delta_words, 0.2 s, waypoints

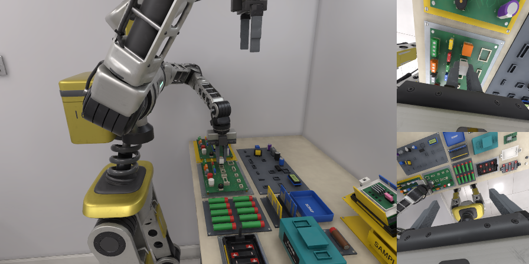R 124 26 660, 0 100 0, 3 0 -100, 110. L 81 471 935, 0 100 0, 100 0 7, 17. Base. Camera 523, -1 35 94, 100 3 0

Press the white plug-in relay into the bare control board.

L down 2 near 1 tipaway 0 close 17 B500500500
